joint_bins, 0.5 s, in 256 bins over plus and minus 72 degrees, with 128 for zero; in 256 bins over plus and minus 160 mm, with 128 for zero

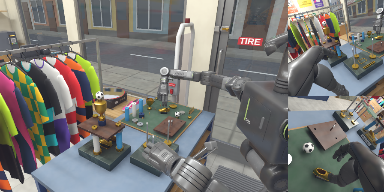R joints 52 77 -46 60 118 -96 -95, 372 -554 999, -1 2 -100, 21 98 2, 42, tips 15 18 124, 23 75 125, 6 75 125, -10 40 66, -22 39 59. L joints 53 51 -31 97 109 -67 -12, 475 172 1138, -10 -56 -82, -64 67 -38, 96, tips 15 12 123, 21 -106 124, 4 -106 125, -13 -107 122, -28 -104 102. Torso joints 354. Base. Camera 563 691 1606, -3 -91 -40, -100 3 0

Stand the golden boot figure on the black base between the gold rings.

130 125 128 121 125 124 121 110 128 128 128 128 128 128 128 128 128 128 128 128 128 128 128 128 128 128 128 128 128 128 255 128 128 128 128 128 128 128 128 128 128 128 128 128 128 128 128 128 128 128
